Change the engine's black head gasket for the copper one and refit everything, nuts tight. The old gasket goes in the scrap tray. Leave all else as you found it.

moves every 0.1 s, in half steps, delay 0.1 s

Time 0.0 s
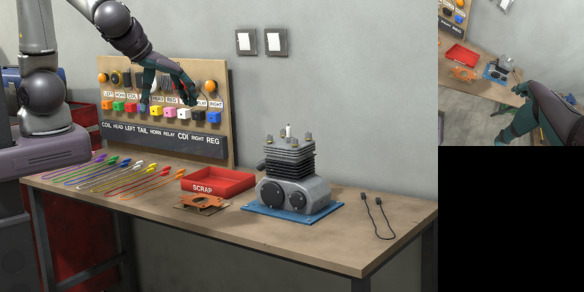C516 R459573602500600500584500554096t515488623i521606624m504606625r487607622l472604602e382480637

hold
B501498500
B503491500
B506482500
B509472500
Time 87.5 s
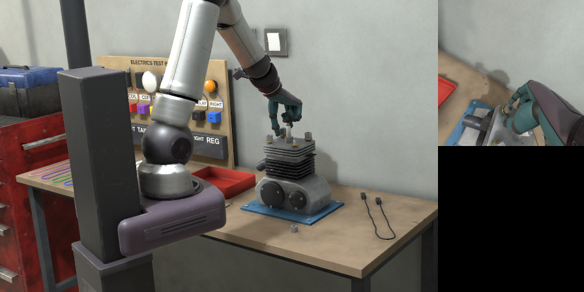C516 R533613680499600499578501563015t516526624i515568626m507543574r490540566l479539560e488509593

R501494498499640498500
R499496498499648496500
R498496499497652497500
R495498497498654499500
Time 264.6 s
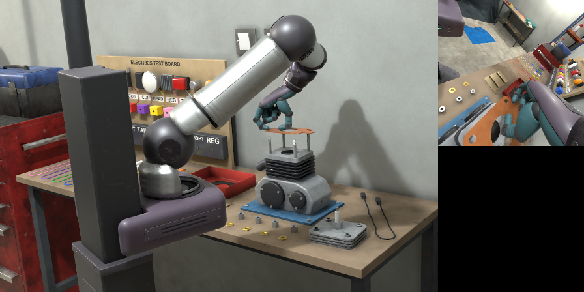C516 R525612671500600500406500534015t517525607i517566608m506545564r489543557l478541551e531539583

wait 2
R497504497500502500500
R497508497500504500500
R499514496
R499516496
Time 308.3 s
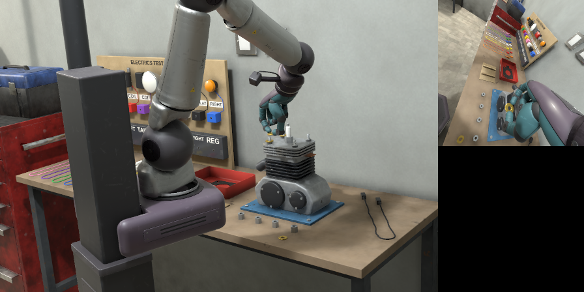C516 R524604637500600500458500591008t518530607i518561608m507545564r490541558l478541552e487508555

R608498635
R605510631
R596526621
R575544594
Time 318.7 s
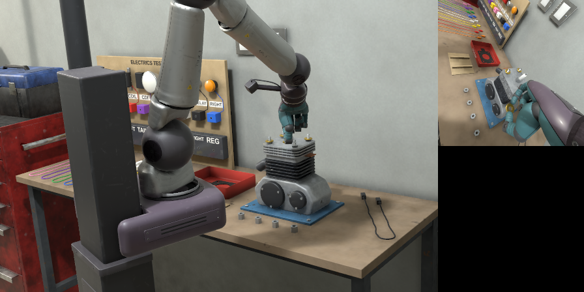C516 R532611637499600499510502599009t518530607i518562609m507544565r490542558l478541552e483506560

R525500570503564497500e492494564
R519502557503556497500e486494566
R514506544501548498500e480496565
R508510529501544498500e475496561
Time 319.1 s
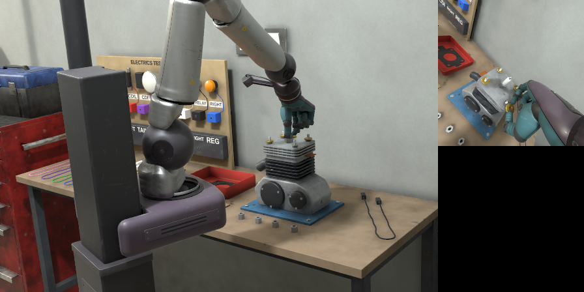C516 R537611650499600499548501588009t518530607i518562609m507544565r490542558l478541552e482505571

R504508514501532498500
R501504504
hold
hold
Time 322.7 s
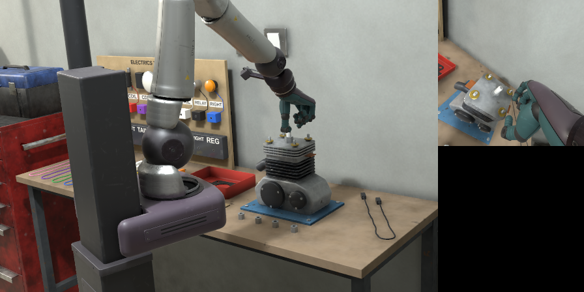C516 R538607654500600500565500576021t516522606i517572607m507544574r490540566l478539559e475504577

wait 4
R501500498
hold
hold
hold
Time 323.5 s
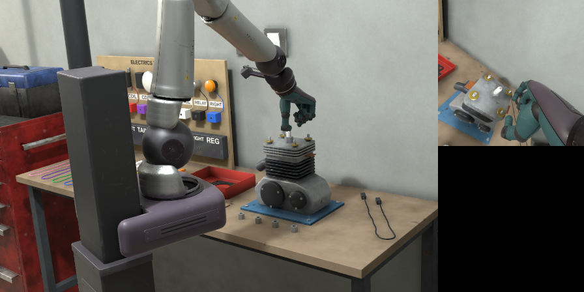C516 R538607654500600500565500576021t516522606i517572607m507544574r490540566l478539559e475504577

hold
Rt501500501i500500502
Rt501496507i499506509
Rt502486515i498518516
Rt501474516i498528514
Rt498471509i500523507
Ri501514500
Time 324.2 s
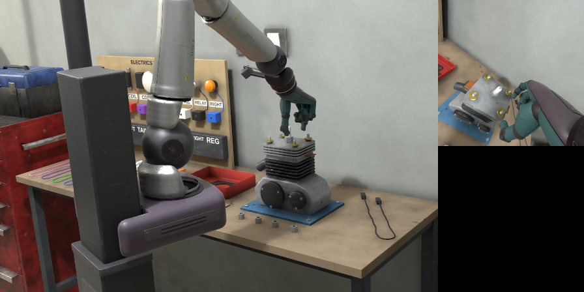C516 R538607654500600500565500576044t518508621i514591624m507544574r490540566l478539559e475504577

hold
Rt499497499
hold
hold
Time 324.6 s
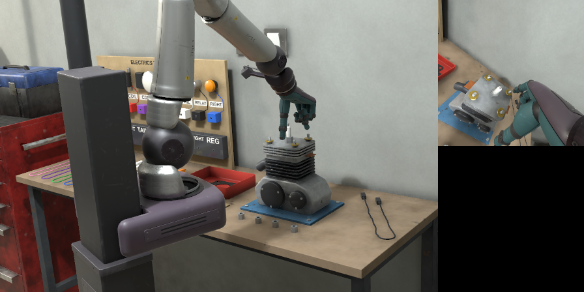C516 R538607654500600500565500576071t515488623i515605624m507544574r490540566l478539559e475504577

hold
R498494492500486500500t500514502i500492502
R496490486500472500500t500518502i500489502
R495488474500456500500t500516501i500487501
R493488467500444500500t500511500i500489500
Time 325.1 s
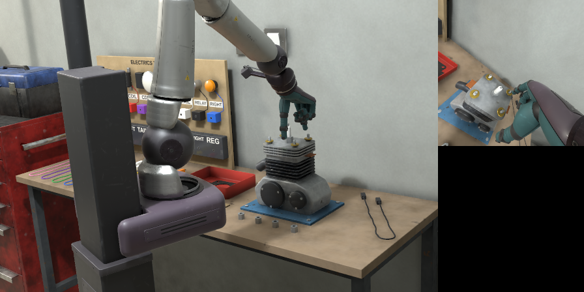C516 R538607653500600500561500580057t515499625i515598626m507544574r490540566l478539559e476504576

R490490455500434500500t500512500i500490500
R488492441500420500500t500514500i500490500
R485496427502410501500t500512500i500490500
R485498419502404501500t500509500i500490500
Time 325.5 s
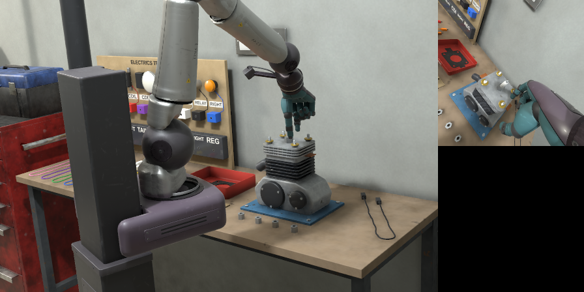C516 R537605647500600499531501595034t515515625i515584626m507544574r490540566l478539559e480504568

R485504419502402501500t500501500i500489500
R486512423502400499500t500502500i500494500
R487528429500404500500t500500499i500497499
R488550433500414500500t500507499i500494499m500500499r500500499l501500499
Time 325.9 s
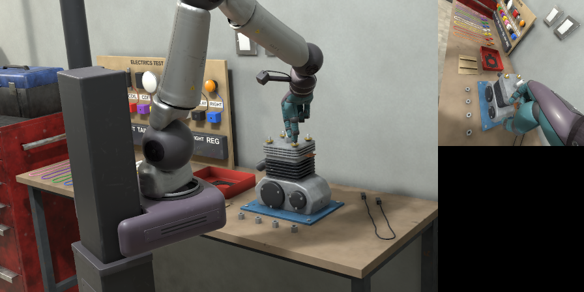C516 R534606635500600500479500598021t515521625i515572626m507544574r490540566l478539559e488508558

R488578441498432501500t500501500i500498500m499500500r500500501l501500500
R490610453498456501500t500504499i500494499m500500499r500500499l501500499
R491636467t500499500i500501500m500500501r500500501l500500501
R493652481
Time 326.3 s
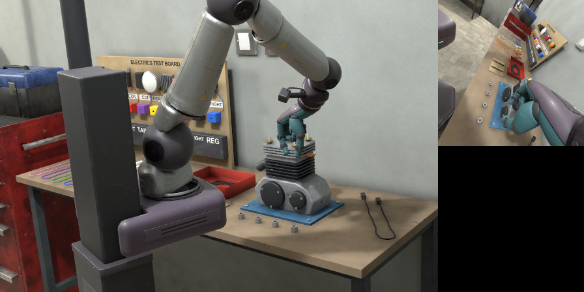C516 R533616626500600500442500581016t515525624i516568625m506544573r490540566l479539559e502516551

R496656491500498500500
R497652497
R498638499
R498610499
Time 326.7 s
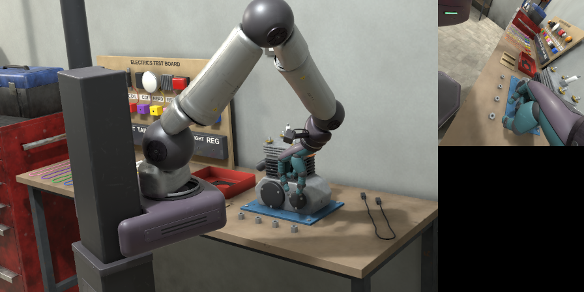C516 R532641624499600500439500579017t515525624i516569625m506544574r490540566l479539560e519528550

R496578499
R498544499
Ri499500500
hold
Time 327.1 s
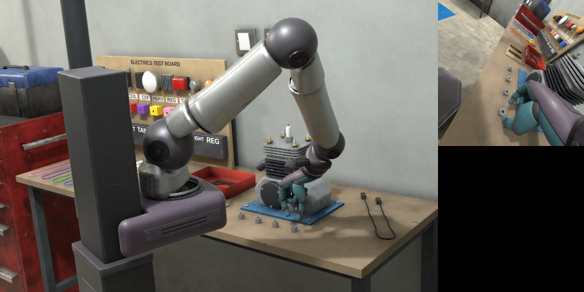C516 R532656623499600500439500579017t515525624i516569625m506544574r490540566l479539560e528538551

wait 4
R498498501
hold
hold
R498498501
hold
hold
R498506499500506500500
R498516499500512500500
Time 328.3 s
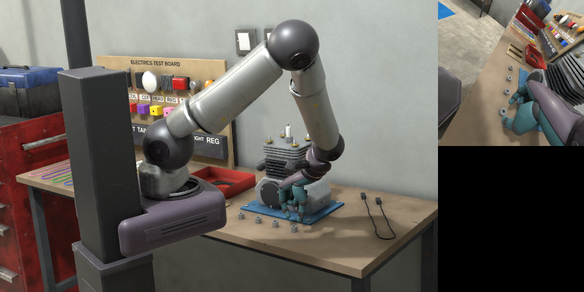C516 R532656624500600500439500579017t515525624i515569625m506544574r490540566l479539560e528539551

R498528499500512500500
R500534500
R498532501
R500526500t500505500i500496500
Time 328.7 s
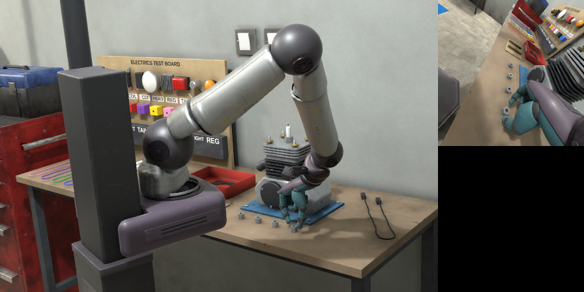C516 R532661624500600500444500583017t515525624i515569625m506544574r490540566l479539560e530541551

Rt500509500
Rt500504500i500495500
Rt500503500i501495500
Rt500503500i501495500
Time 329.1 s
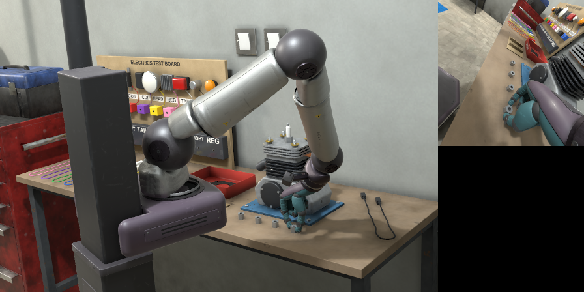C516 R532663624500600500444500583009t515531624i515565625m506544574r490540566l479539560e532543551

Rt500503500
Rt500501500
Rt500504498i500494498m500500498r500500498l500500498
Rt501509497i501490496m500500497r500500497l501500497
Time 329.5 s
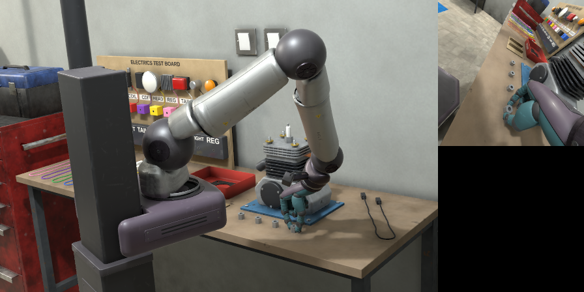C516 R532663624500600500444500583006t515532624i516562626m506544574r490540566l479539560e532543551

Rt501510497m500500497
Ri502491497m500500497r500500497l501501497
Rm500500497r500500497
Rm500500497l500500498
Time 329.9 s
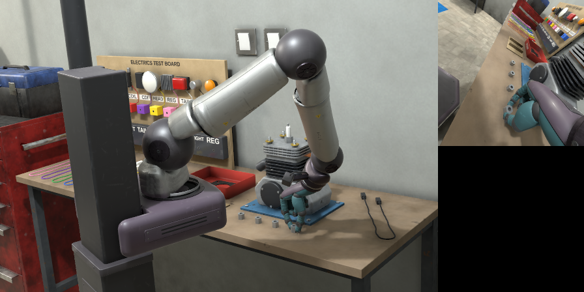C516 R532663624500600500444500583005t515532624i516560624m507544570r490540563l479540556e532543551

Rm500500497r500500497l500500498
hold
Rm500500497r500501497l500501498
hold
R498492499m500500497r500501498l500501498
R498480499
